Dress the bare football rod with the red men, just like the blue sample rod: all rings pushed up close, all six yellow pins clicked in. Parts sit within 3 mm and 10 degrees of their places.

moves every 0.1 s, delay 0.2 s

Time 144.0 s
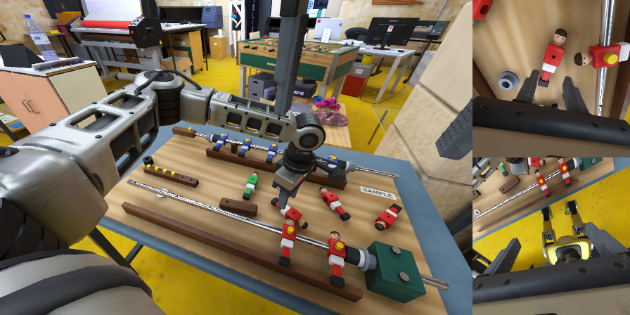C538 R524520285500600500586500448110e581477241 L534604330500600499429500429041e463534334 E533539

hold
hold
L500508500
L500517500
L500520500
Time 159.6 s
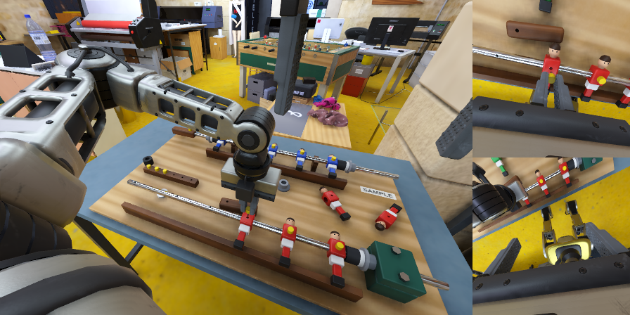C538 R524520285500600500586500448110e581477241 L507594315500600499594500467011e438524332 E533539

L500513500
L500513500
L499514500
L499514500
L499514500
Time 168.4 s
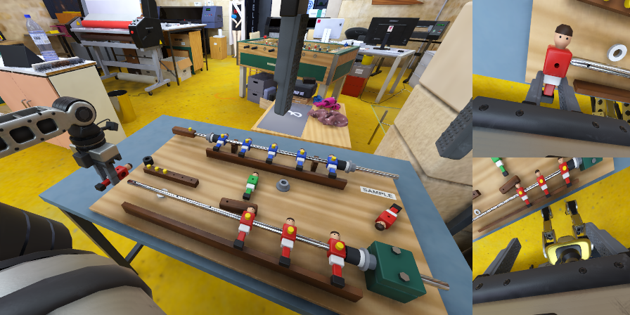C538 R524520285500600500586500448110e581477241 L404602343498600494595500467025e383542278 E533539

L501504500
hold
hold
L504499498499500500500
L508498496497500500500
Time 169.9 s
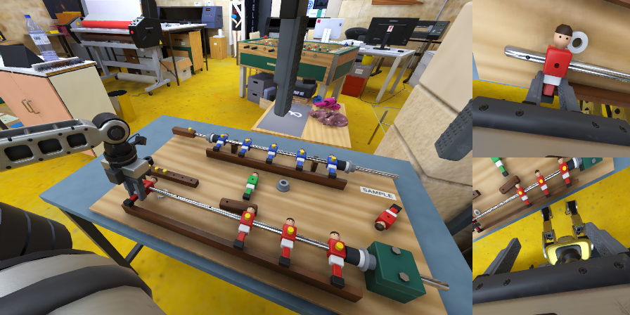C538 R524520285500600500586500448110e581477241 L430608334498600492594499467025e385541283 E533539

L546500482
L546499482
L546499482
L546500482
L544500482501500499500
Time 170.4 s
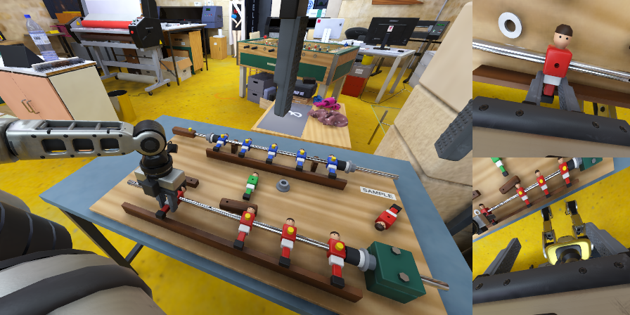C538 R524520285500600500586500448110e581477241 L455608325498600492594499467025e391536298 E533539

L540501484502500499500e532490532
L530501488e528491525
L520500491501500499500
L513500494
L508500496
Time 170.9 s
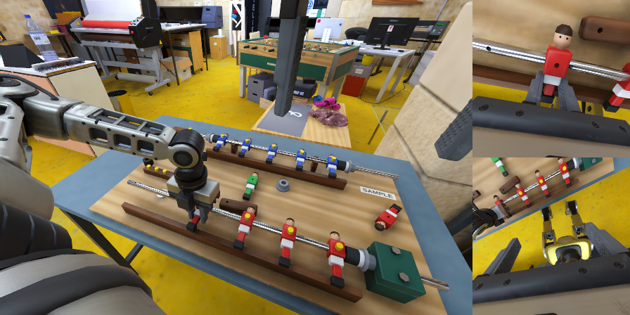C538 R524520285500600500586500448110e580477241 L475608318498600494594500467025e407531317 E533539

L504500497
L503500498
hold
hold
L500499499
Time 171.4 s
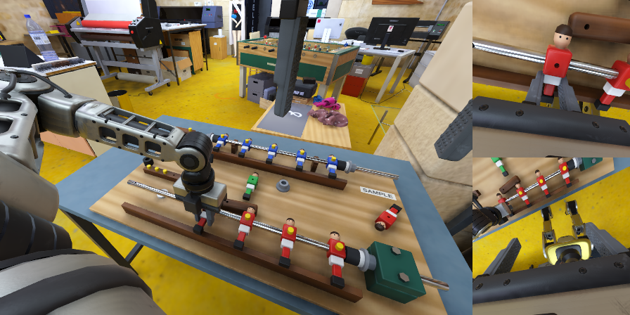C538 R524520285500600500586500448110e581477241 L479608316499600495594499467025e411530320 E533539

hold
L500500500500500500500
hold
hold
hold
L500500500500500500513
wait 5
L500491500
L499482500
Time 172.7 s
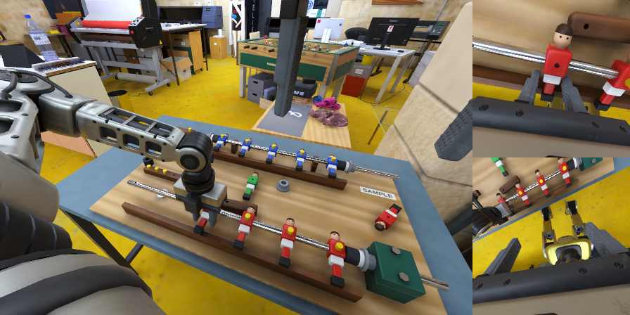C538 R524520285500600500586500448110e581478241 L479608317499600495594499467038e411530320 E533539

L495473505
L488468513
L479472525
L471481535501500500488
L467490539
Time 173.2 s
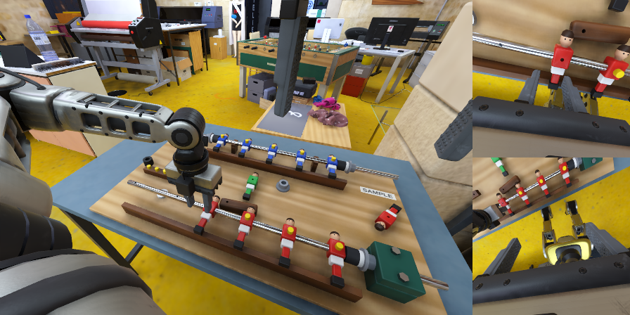C538 R524520285500600500586500448110e581478242 L475595321499600495594499467038e406529316 E533539

L466496540501500500500
L466501541502500500500
L466505541
L466508540
L467512540502500500500
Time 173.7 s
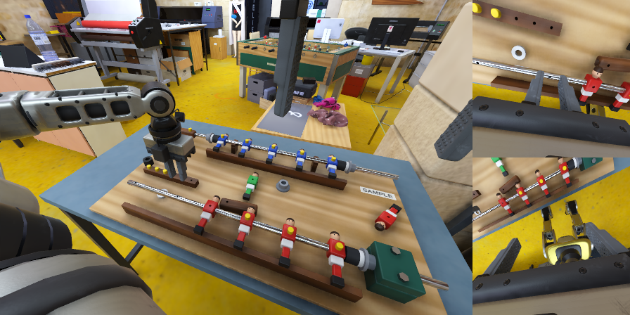C538 R524520285500600500586500448110e581478241 L457592342500600497594499467026e396533306 E533539

L468518538
L470522535
L478525527
L487526518502500500500
L494522509
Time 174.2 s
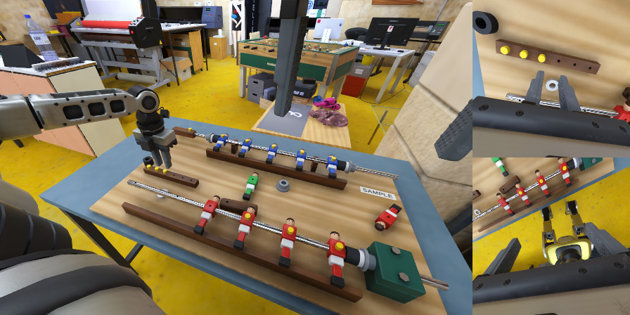C538 R524520285500600500586500448110e581478241 L438601362500600498594499467026e396534305 E533539

L498516503
L500511501
L501507500
L500504500
L500503500
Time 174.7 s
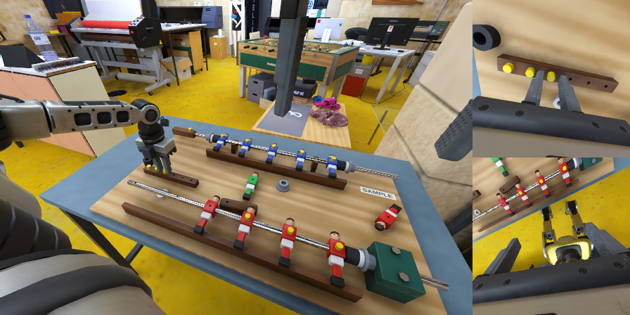C538 R524520285500600500586500448110e581478241 L436610365500600500594500467026e398534308 E533539

hold
hold
hold
L500500500500500500474
hold
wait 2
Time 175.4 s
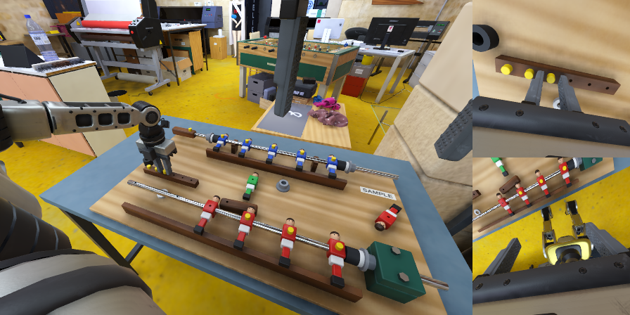C538 R524520285500600500586500448110e581478241 L436611365500600500594500467026e398534308 E533539

hold
hold
L500495500
L500490500
L500486500
L501483499
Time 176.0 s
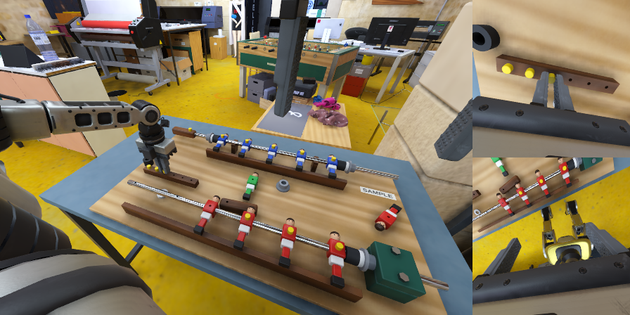C538 R524520285500600500586500448110e581478241 L436610365500600500594500467011e398534308 E533539

L505475495
L511468489
L521467480
L530471472
L535477467
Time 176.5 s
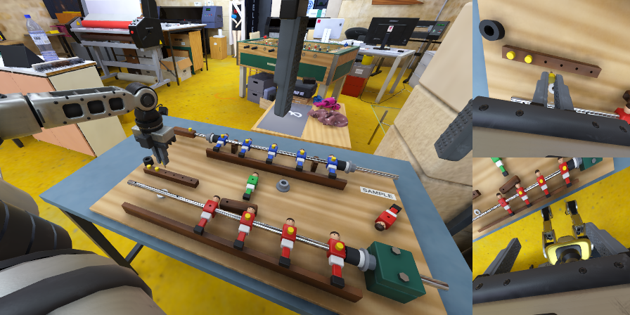C538 R524520285500600500586500448110e581478241 L440597362501600501594500467011e396534305 E533539

L537482465
L539487464
L540491463
L540495463
L539500463e519491518
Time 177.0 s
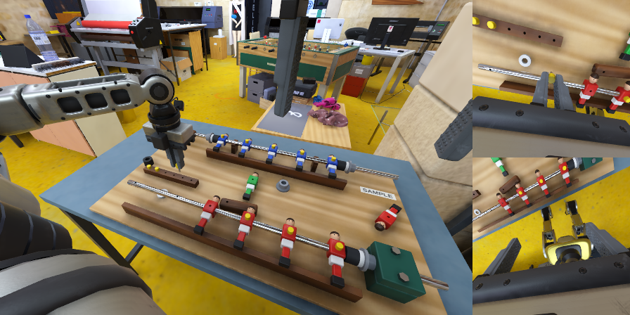C538 R524520285500600500586500448110e581478242 L460586344500600501594500467011e397532307 E533539

L537509465e522489520
L533516469e523493520
L522519479
L511519490
L504512497
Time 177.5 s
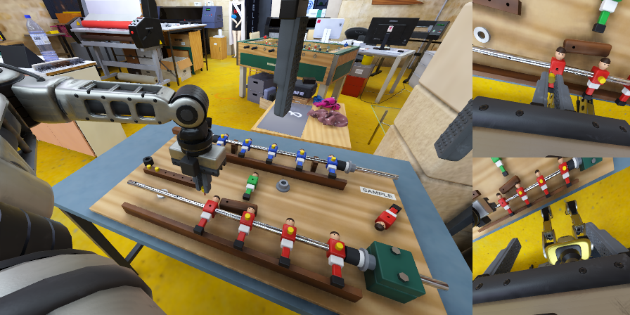C538 R524520285500600500586500448110e581478241 L480590325500600500594500467011e407528317 E533539

hold
hold
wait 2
L500504500
L500509500
L500512500
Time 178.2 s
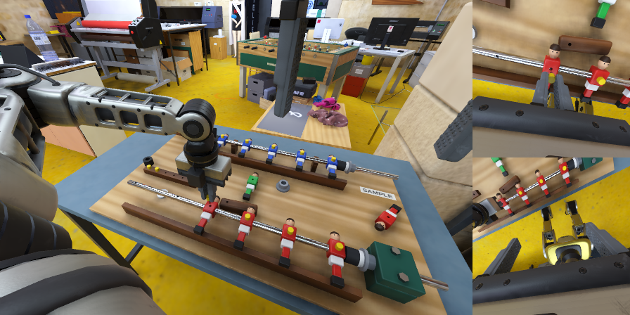C538 R524520285500600500586500448110e581478241 L482594324500600500594500467011e410529320 E533539

L499513500
L499513500
L500513500
L500514500
L500514500
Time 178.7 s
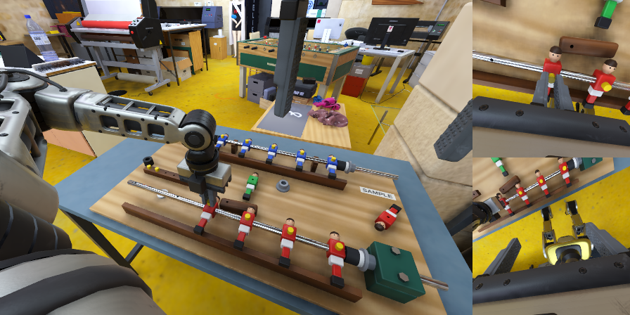C538 R524520285500600500586500448110e581478242 L482600324501600500594500467011e411531320 E533539

L500512500
hold
hold
L499506499
L499502499
L500500499
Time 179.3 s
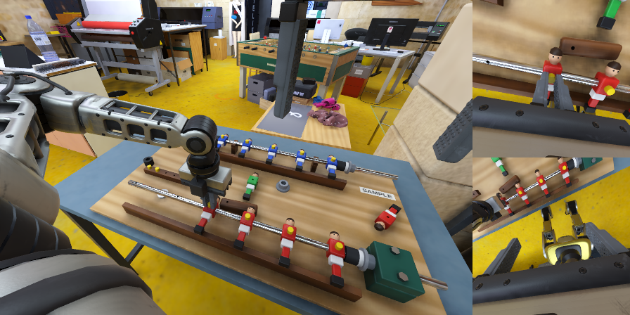C538 R524521285500600500586500448110e581478242 L482602325500600501594500467011e411532321 E533539

L500499499500500500513
hold
L500499500
hold
hold
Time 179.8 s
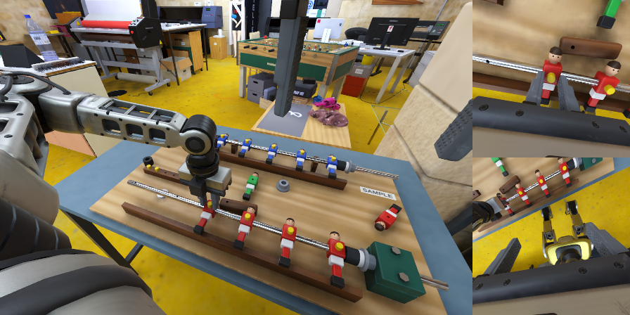C538 R524520285500600500586500448110e581478241 L482602324501600501594500467024e411531320 E533539

hold
L501490500
L505481499499502501500
L521477498499509501500
L537477497499518501500e537485521
L541483496498527501500e544483520
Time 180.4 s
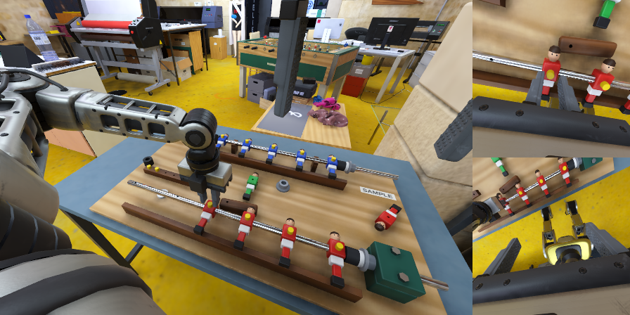C538 R524520285500600500586500448110e581478241 L483597324500600500594500466024e412530321 E533539

L539490496497533502514e546488517
L535494497497535502500
L534496497498536502500
L533498498499537503500
L532499498499537503500
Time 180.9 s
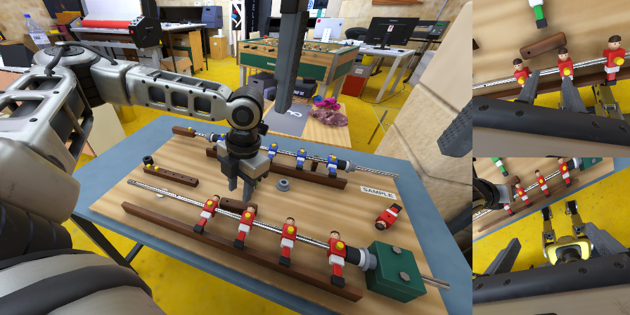C538 R524520285500600500586500448110e580477241 L503588323496600497565500424038e434523331 E533539

L532499498499536503500
L532500498500536503500e541496500
L532500498500537503500
L533500499501537503500
L533501499501537503500
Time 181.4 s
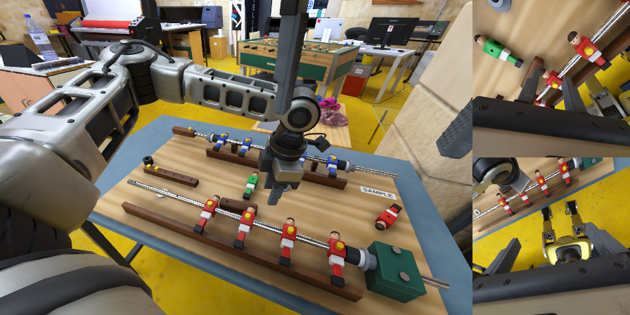C538 R524520285500600500586500448110e581477241 L521588322489599500500500400038e457523334 E533539

L533501499502536503500
L533502499502536502500e534499490
L534502499502537502500e531498489
L534502500503537502500
L534504499503537502500
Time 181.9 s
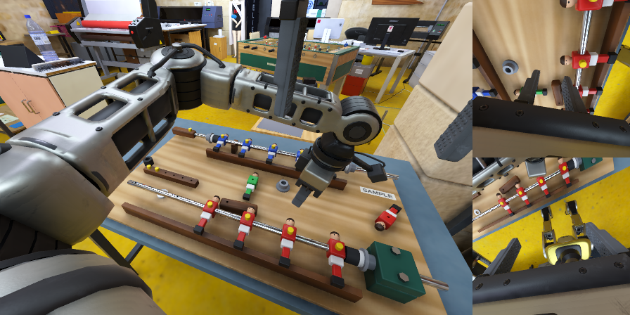C538 R524520285500600500586500448110e581478241 L540589322486598511436500423038e477523331 E533539

L535504499503537501500
L535504499504536500500
L535505498504536500500e518502489
L535505498503537500500e515502490
L535505498503537499500e514504491
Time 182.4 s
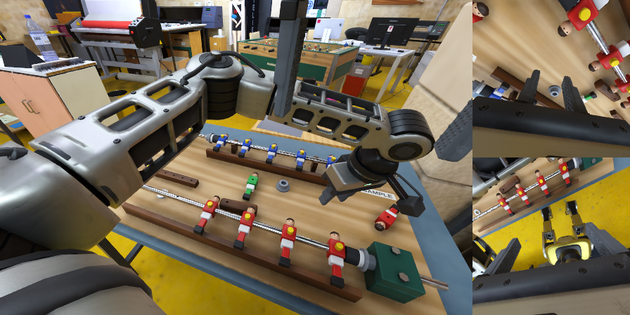C538 R524520285500600500586500448110e581478241 L559591322496597524401500483038e492525325 E533539

L536507497503537498500e512508492
L537508497504537498500e513510491
L538510497503536498500e513512490
L541515496502532498500
L542519495502527498500
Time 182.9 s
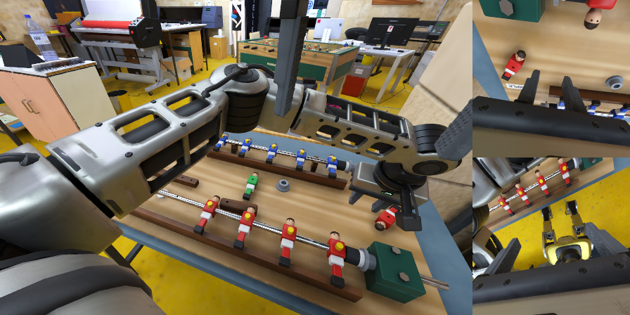C538 R524520285500600500586500448110e581477241 L579594321515595526414500551038e501528319 E533539

L531521496501517498500
L517519498500507499500
L506511500500502499500
L502504500
hold
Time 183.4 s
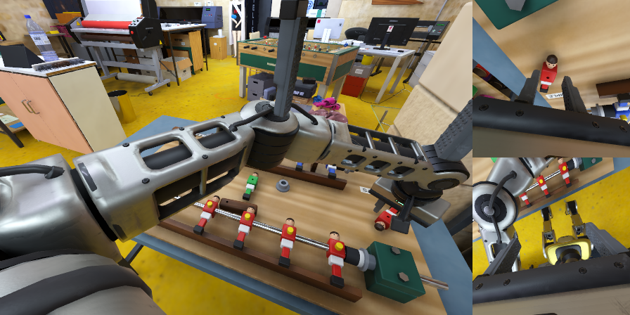C538 R524520285500600500586500448110e581478242 L596604319527594520441500581038e511538310 E533539

L500500500
L500501500
L500509500500499500500
L500517499
L500520499500499500500
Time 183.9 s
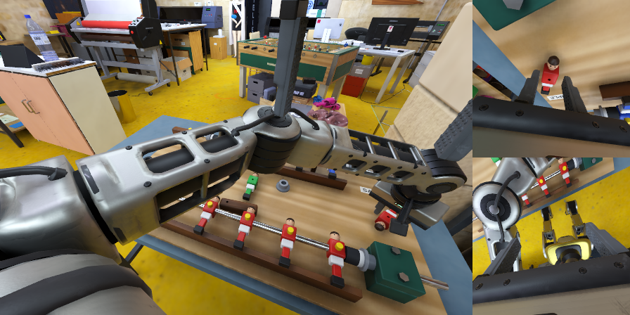C538 R524520285500600500586500448110e581478242 L597606319528594520441500581038e511539310 E533539

L500519499
L500513500
L500508500
L500505500
L500504500
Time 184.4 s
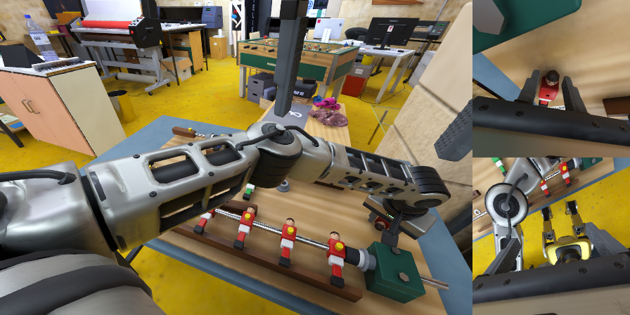C538 R524520285500600500586500448110e581478241 L597615319528594520441500580038e512545307 E533539

hold
L500501500
L500500500500500500462
hold
hold
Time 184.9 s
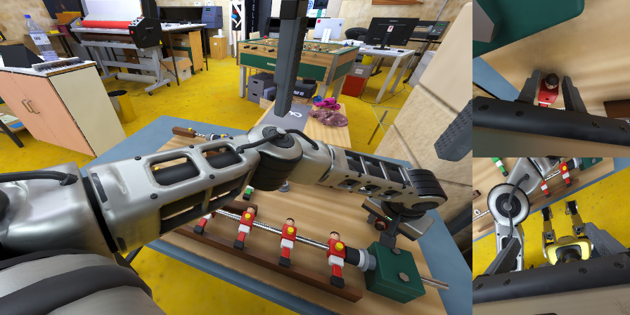C538 R524520285500600500586500448110e581478241 L597616319528594520440500580033e512546307 E533539

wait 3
L497492501
L492484502500499500500e491485513
L477480507500496500500e479479526
L462479511500492500500e470477534
L452482514500486500500e463477534
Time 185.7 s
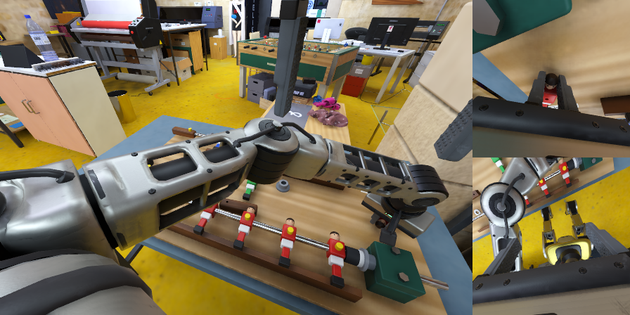C538 R524520285500600500586500448110e581478241 L595613319528594520440500580020e510543310 E533539

L448485514500480500500e464480528
L446488515500474500500e465483523
L446490515500469500500e468485518
L446492515500466501500e471488514
L445492515500464501500e471489512
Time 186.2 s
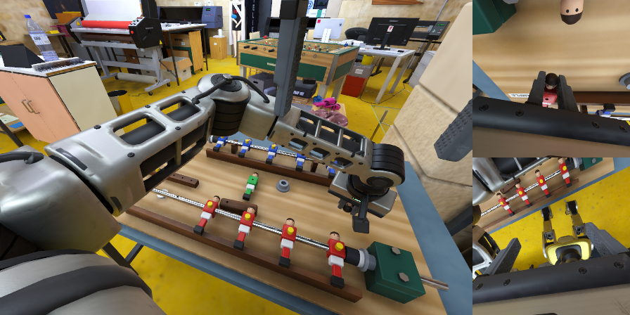C538 R524521285500600500586500448110e581478242 L570604326521594528419501558020e491531326 E533539

L445493514500464500500
L445493514501464500500
L445494514501464501500
L445495513500463501500
L446495512500463501500
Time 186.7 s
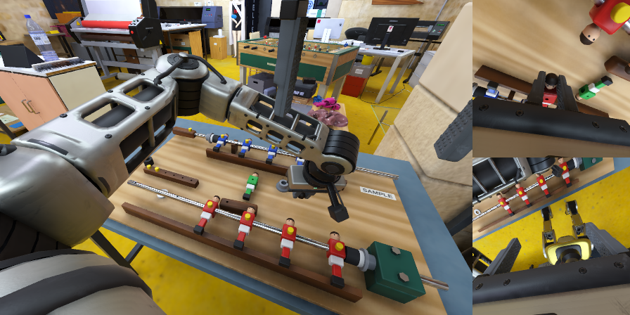C538 R524520285500600500586500448110e581478241 L540599333500594535400501496020e474526332 E533539

L446495512500464501500e464497504
L445496512501464501500e462496502
L445497511501464501500e461498500
L446497511500464501500e459502498
L447497511500464501500e458501495
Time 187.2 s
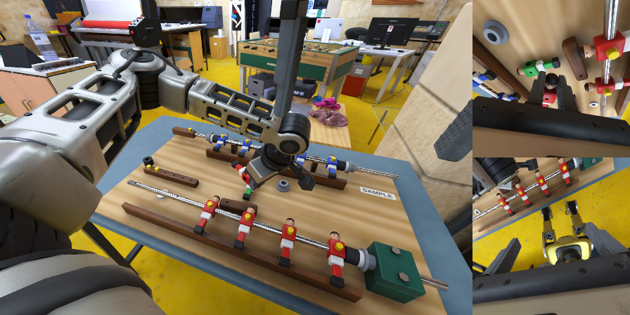C538 R524520285500600500586500448110e581478241 L510596339476593527425500433020e454525334 E533539

L448498510500465501500
L448497510500465501500
L448498510500465501500
L449499509500465501500
L450499509500465501500
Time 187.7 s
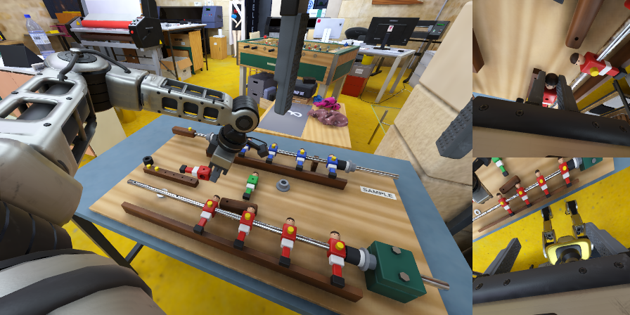C538 R524520285500600500586500448110e581477241 L480594344464593505485500401020e431526330 E533539

L450499510500465501500e465503481
L450501510500465501500e469503481
L451501510500465501500
L451502510499466501500
L451503511500467501500
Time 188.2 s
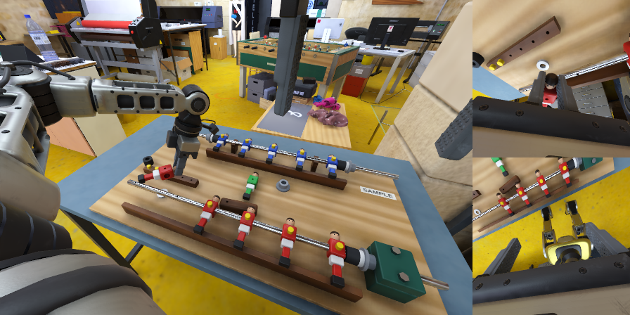C538 R524520285500600500586500448110e581478241 L452595349468593481550500414020e411529320 E533539

L450504512500471501500
L451506512500477500500
L454508511500483500500
L459511510500489501500
L468516508497494502500
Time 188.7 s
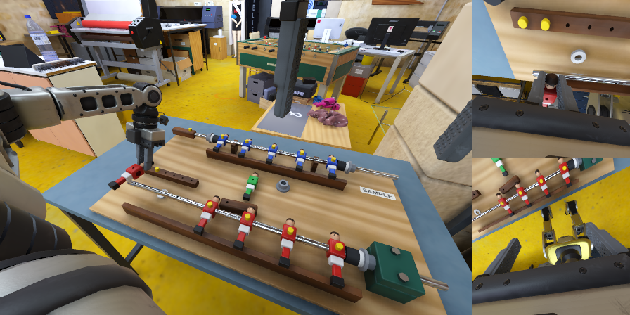C538 R524521285500600500586500448110e581478242 L424597354484592465590499456020e401533311 E533539

L478521505495498502500
L489522503497500502500
L497520501
L500512500
L500504500500500500500
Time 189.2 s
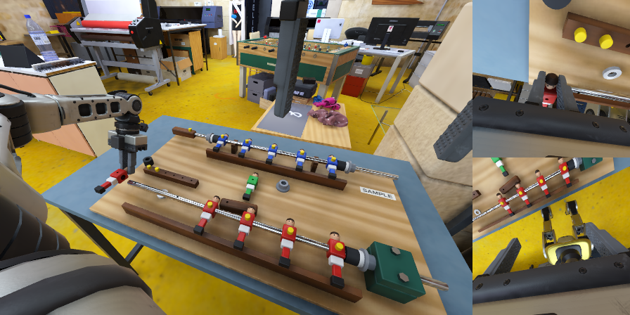C538 R524521285500600500586500448110e581478241 L409606357486590458594500467020e403535313 E533539

hold
hold
L505499499
L509499497499501499500
L511500496
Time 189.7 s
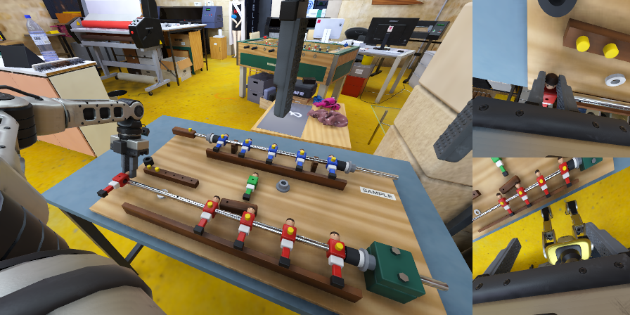C538 R524521285500600500586500448110e581478241 L409609357486590459594500467020e403535314 E533539

L512500496499501500500
L515500495
L519500493e500497501
L529500489e500497501
L539499486e502497504
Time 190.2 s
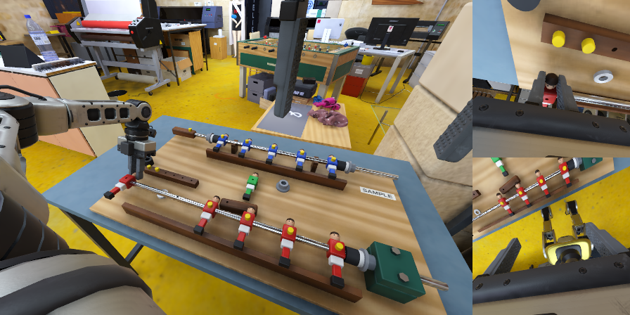C538 R524521285500600500586500448110e581478241 L416609355485589458594499465020e404535314 E533539

L543499484e505498505
L544500483e507498506
L544500483500500499500e509499508
L543499484501500499500e510498508
L540499485503500498500e508498506
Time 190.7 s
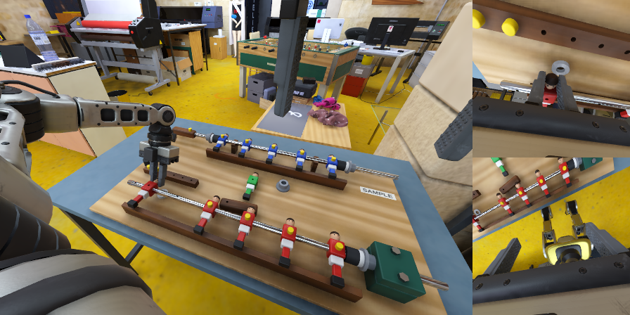C538 R524520285500600500586500448110e581478241 L438609347485589458594499465020e406534316 E533539

L535499487505500497500
L526498491504500498500
L517499494502499499500
L510500496501499499500
L506499498501500499500
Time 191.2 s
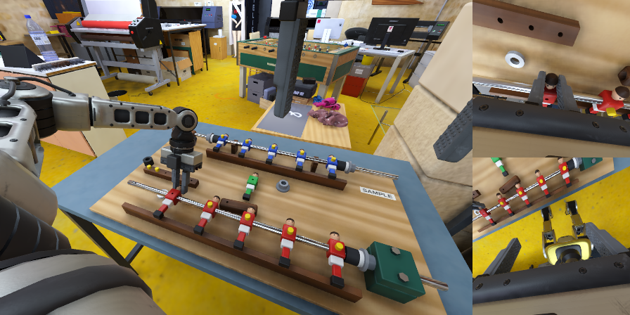C538 R524521285500600500586500448110e581478242 L457609341487592464594499465020e410533319 E533539

L503499499
L503500499
hold
hold
hold
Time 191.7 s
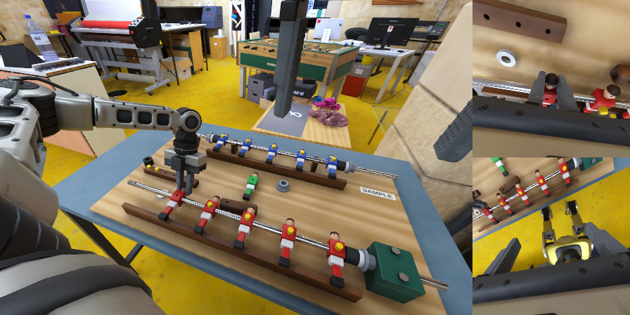C538 R524521285500600500586500448110e581478241 L460609340489593465594499465020e411533320 E533539

L500499500501500500515
hold
L500500500500500500500
hold
hold
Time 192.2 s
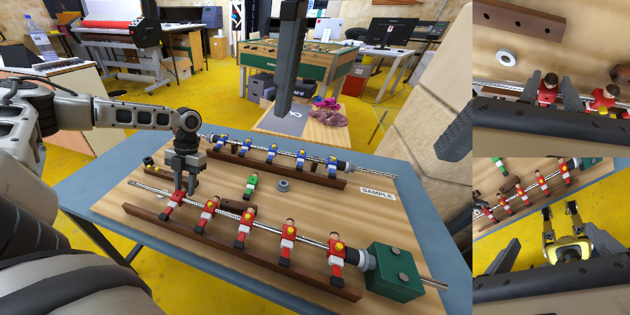C538 R524521285500600500586500448110e581478242 L460608340489593466594499466035e410533320 E533539

hold
L500492500
L499483501
L495475504501500500500
L489471509502500499500
L478477520506500497500
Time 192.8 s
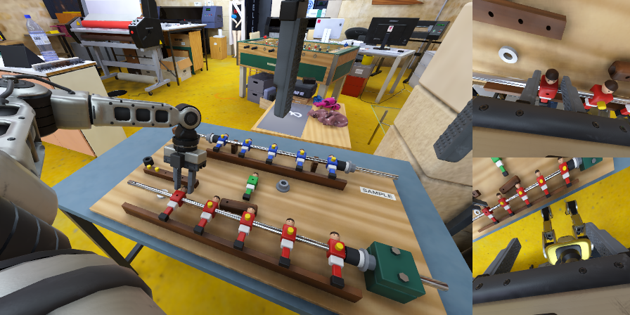C538 R524521285500600500586500448110e581478241 L460605340489593466594499465035e410532319 E533539

L467487531510499496491
L461498536512499496500
L460506536513499496500
L462513535514499496500
L465518534513500496500
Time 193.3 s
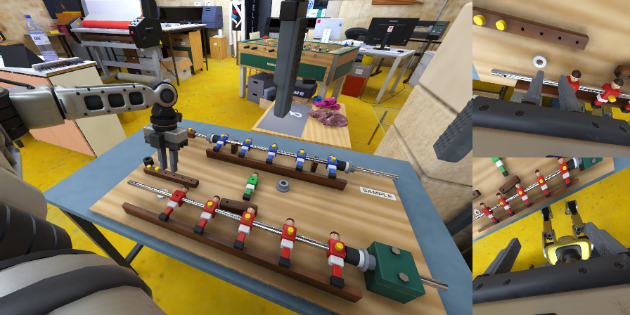C538 R524521285500600500586500448110e581478242 L446595353494598479594499466026e401532311 E533539

L473522526510500497500
L482524517506500498500
L491521509503500499500
L497516503
L500511501
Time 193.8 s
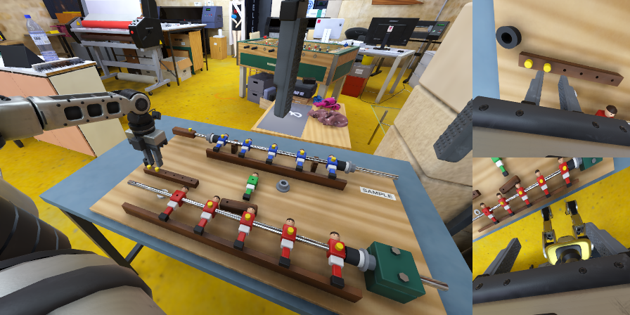C538 R524521285500600500586500448110e581478241 L428605368500600498594499467026e396534306 E533539

L500507500
L501504500
L501503499
hold
L500501500
